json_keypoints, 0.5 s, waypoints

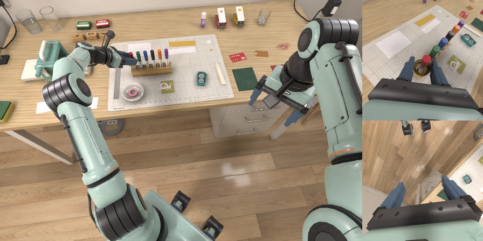R 363 12 1077, 0 0 -100, 0 100 0, 94. L 400 633 851, 76 -14 -64, -18 -98 0, 42. Camera 7 39 1528, 37 28 -89, 61 -79 0
{"right": {"points": [363.3, 12.2, 1197.3, 363.3, -44.8, 1077.3, 363.3, 69.2, 1077.3]}, "left": {"points": [308.9, 649.0, 927.7, 394.1, 602.5, 850.8, 405.0, 663.1, 850.8]}}

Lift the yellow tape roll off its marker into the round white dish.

{"right": {"points": [363.3, 12.0, 1197.3, 363.4, -45.0, 1077.3, 363.4, 69.0, 1077.3]}, "left": {"points": [278.4, 623.8, 1022.1, 363.8, 578.7, 945.0, 374.1, 636.7, 945.0]}}
